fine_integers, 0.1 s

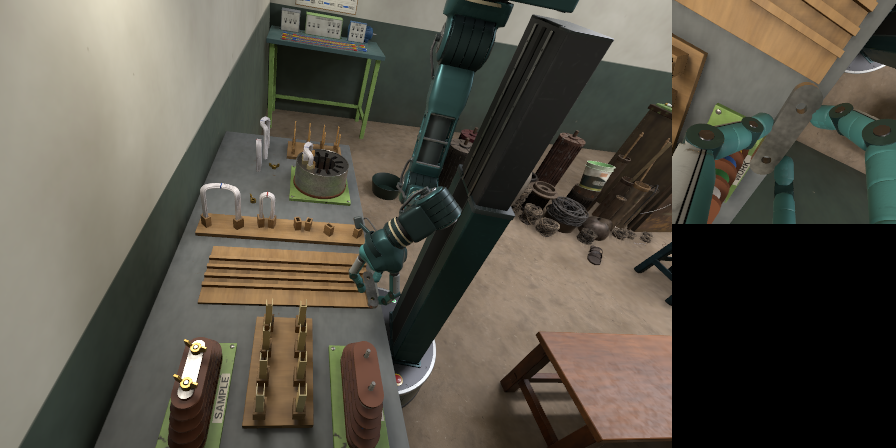R 180 354 130, 1 0 -100, -98 -18 -1, 41, tips 0 -19 154, 29 17 153, -29 17 152. Base. Camera 299 848 699, -2 -77 -64, -98 -10 16
17983,35402,12984,-24075,20110,-47,4104,0,-1901,15393,2903,1676,15291,-2937,1696,15240,0,0,0

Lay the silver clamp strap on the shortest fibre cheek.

17933,40638,15203,-24041,20097,-12,2620,0,-847,14940,2578,1491,15220,-2710,1580,15172,-10,0,0
